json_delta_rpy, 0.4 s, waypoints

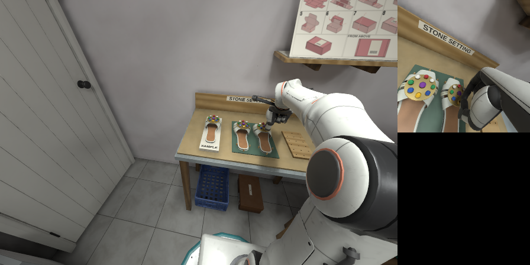R 674 -103 908, 0 0 -100, 92 -39 0, 0, tips 23 58 154, 27 73 156, 9 64 90, -14 61 80, -31 59 73. Base. Camera 25 171 1364, 76 14 -64, 18 -98 0

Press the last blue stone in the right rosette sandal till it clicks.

{"arm": {"position": {"x": 8.4, "y": -17.0, "z": -8.8}, "rotation": {"roll": 0.0, "pitch": 0.0, "yaw": -0.1}, "thumb": {"thumb_x": 3.0, "thumb_y": 12.0, "thumb_z": -6.0}, "index": {"index_x": 2.5, "index_y": -9.1, "index_z": -5.2}, "middle": {"middle_x": -0.1, "middle_y": -0.1, "middle_z": 0.1}, "ring": {"ring_x": -0.1, "ring_y": 0.5, "ring_z": -0.5}, "little": {"little_x": 0.8, "little_y": 0.0, "little_z": -0.5}}, "base": {"forward": -0.5, "left": 0.0, "turn_left": 0.0}}
